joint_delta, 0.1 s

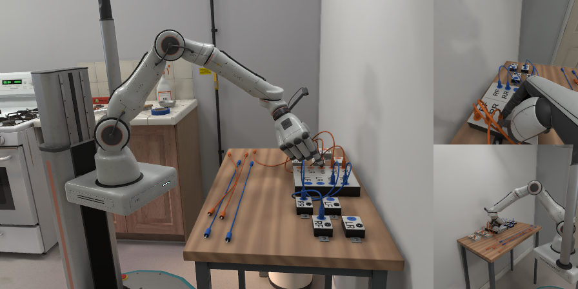R joints -41 32 93 -77 65 141, 696 314 925, 52 21 -83, 35 -94 -2, 0, tips 22 53 177, 23 78 179, 9 64 89, -14 61 80, -32 59 72. Torso joints 468. Base. Camera 1008 -888 1347, -49 83 -28, 87 50 -6

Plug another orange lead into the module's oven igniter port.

R500507500500498503500t503532487i506467485m500500500r500500500l501500501 B500500500
